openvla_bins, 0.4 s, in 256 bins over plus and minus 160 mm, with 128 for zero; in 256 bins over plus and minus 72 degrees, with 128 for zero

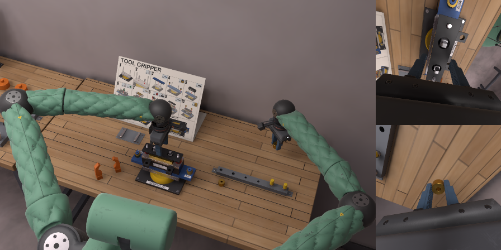R 378 83 1923, 0 67 74, -40 -68 62, 26. L -103 89 1799, 0 67 74, -36 69 -63, 52. Base. Camera 1566, 0 -68 -74

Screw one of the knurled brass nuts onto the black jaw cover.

67 126 101 128 108 107 0 124 87 153 128 112 111 121 128 128 128
